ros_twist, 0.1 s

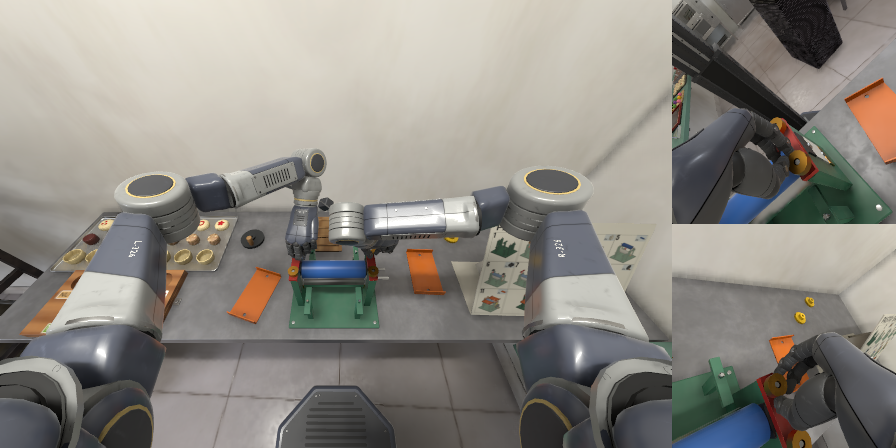R 463 -106 1018, 0 -1 -100, 65 -76 1, 10, tips 10 34 123, 23 67 126, 5 53 121, -10 43 56, -22 42 51. L 464 90 1019, -1 -2 -100, 98 -18 0, 0, tips 14 -51 117, 23 -60 125, 5 -54 122, -10 -42 58, -22 -41 52. Base. Head 0 48. Camera 106 -10 1526, 67 1 -74, 0 -100 -1

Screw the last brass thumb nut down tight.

right_twist: {linear: {x: -0.004, y: 0.000, z: 0.002}, angular: {x: -0.03, y: -0.05, z: 0.13}}
right_gripper: {position: 0.017}
right_thumb: {thumb_x: 0.003, thumb_y: -0.016, thumb_z: 0.002}
right_index: {index_x: 0.001, index_y: 0.011, index_z: 0.002}
right_middle: {middle_x: 0.001, middle_y: 0.015, middle_z: 0.000}
right_ring: {ring_x: 0.000, ring_y: 0.000, ring_z: 0.000}
right_little: {little_x: 0.000, little_y: 0.000, little_z: 0.000}
left_twist: {linear: {x: -0.001, y: 0.011, z: 0.009}, angular: {x: 0.01, y: -0.03, z: 0.09}}
left_gripper: {position: 0.041}
left_thumb: {thumb_x: -0.005, thumb_y: 0.040, thumb_z: 0.005}
left_index: {index_x: 0.007, index_y: -0.028, index_z: -0.003}
left_middle: {middle_x: 0.000, middle_y: 0.000, middle_z: 0.000}
left_ring: {ring_x: 0.000, ring_y: 0.000, ring_z: 0.000}
left_little: {little_x: 0.000, little_y: 0.000, little_z: 0.000}
cmd_vel: {linear: {x: 0.002, y: 0.002}, angular: {z: 0.01}}
head: {pan: 0.00, tilt: 0.00}
